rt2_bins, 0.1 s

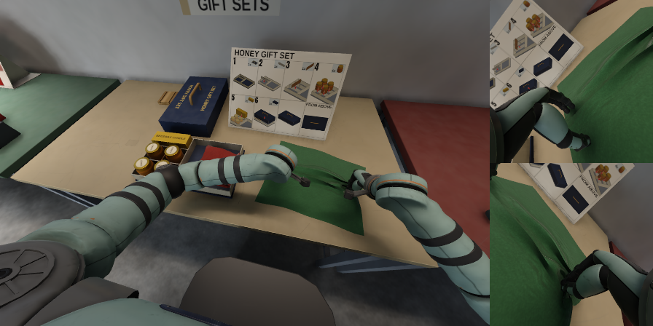R 469 -244 12, 1 0 -100, 100 -7 1, 0, tips 12 34 104, 17 37 104, 3 39 105. L 483 -13 23, 0 0 -100, -100 6 0, 52, tips 13 -7 104, 18 -72 106, 3 -72 105. Base. Camera 161 18 512, 56 16 -81, 22 -97 -4

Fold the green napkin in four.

0 128 128 128 128 128 128 255 128 128 128 128 128 128 128 128 128 128 128 129 128 128 128 92 128 128 128 128 128 128 128 128 128 128 128 128
